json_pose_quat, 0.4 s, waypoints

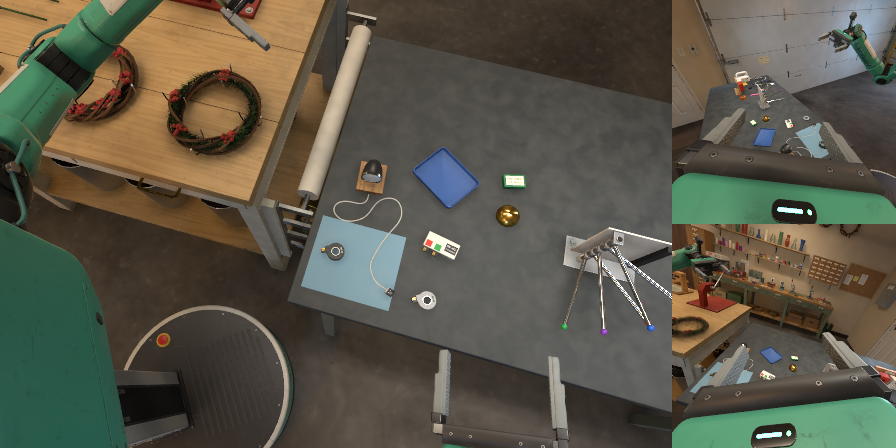R 612 -169 1304, 48 87 -13, 82 -39 42, 110. L 549 441 1278, 48 -85 -20, -87 -43 -26, 110. Camera 428 -118 1850, 12 31 -94, 94 -35 0
{"right": {"position": [0.612, -0.169, 1.304], "rotation": [0.203, -0.549, -0.512, -0.629], "gripper": 0.110}, "left": {"position": [0.549, 0.441, 1.278], "rotation": [0.242, 0.611, -0.477, 0.584], "gripper": 0.110}}

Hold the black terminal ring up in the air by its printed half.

{"right": {"position": [0.604, -0.123, 1.256], "rotation": [0.271, -0.526, -0.588, -0.552], "gripper": 0.093}, "left": {"position": [0.537, 0.389, 1.223], "rotation": [0.231, 0.661, -0.480, 0.529], "gripper": 0.083}}
